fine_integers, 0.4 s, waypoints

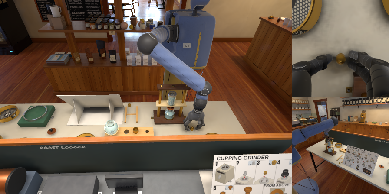R 759 -102 822, 0 1 -100, -12 -99 -1, 41, tips 0 -32 177, 15 31 178, -15 31 178. Base. Camera 1480 -507 1763, -76 6 -65, 7 100 1
75888,-10205,82217,-31297,1933,-34,4054,0,-3233,17675,1517,3053,17792,-1517,3089,17784,0,0,0

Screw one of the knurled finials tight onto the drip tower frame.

75874,-10180,82058,-31287,1927,-12,2587,0,-2300,17678,1517,2302,17847,-1517,2319,17838,-2,0,-3
